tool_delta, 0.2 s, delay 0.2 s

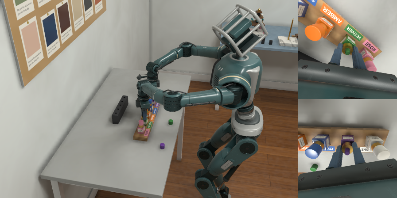R 18 1126 1793, 0 100 0, -3 0 100, 26. L -32 1125 1576, 0 100 0, 21 0 -98, 26. Base. Camera 1208, 0 54 84, 100 0 0

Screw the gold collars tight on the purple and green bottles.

R499500500500499554474 L500500500500500606474
